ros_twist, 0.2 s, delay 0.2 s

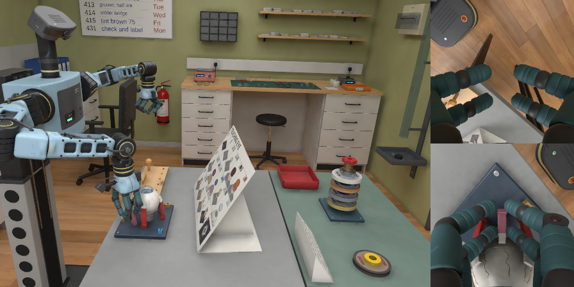R 406 -321 70, 3 2 -100, -71 71 -1, 7, tips 19 -13 130, 19 10 130, -19 13 131, -19 -13 131. L 335 343 202, 0 0 -100, 64 77 0, 20, tips 19 18 109, 19 -18 109, -19 -18 109, -19 18 109. Base. Camera 684 -1223 638, -1 94 -34, 100 3 3

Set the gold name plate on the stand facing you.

right_twist: {linear: {x: 0.000, y: 0.000, z: 0.000}, angular: {x: 0.00, y: 0.00, z: 0.00}}
right_gripper: {position: 0.016}
right_thumb: {thumb_x: 0.000, thumb_y: 0.000, thumb_z: 0.000}
right_index: {index_x: 0.000, index_y: 0.000, index_z: 0.000}
right_middle: {middle_x: 0.000, middle_y: 0.000, middle_z: 0.000}
right_ring: {ring_x: 0.000, ring_y: 0.000, ring_z: 0.000}
left_twist: {linear: {x: 0.000, y: 0.000, z: 0.000}, angular: {x: 0.00, y: 0.00, z: 0.00}}
left_gripper: {position: 0.020}
left_thumb: {thumb_x: 0.000, thumb_y: 0.000, thumb_z: 0.000}
left_index: {index_x: 0.000, index_y: 0.000, index_z: 0.000}
left_middle: {middle_x: 0.000, middle_y: 0.000, middle_z: 0.000}
left_ring: {ring_x: 0.000, ring_y: 0.000, ring_z: 0.000}
cmd_vel: {linear: {x: 0.000, y: 0.000}, angular: {z: 0.00}}
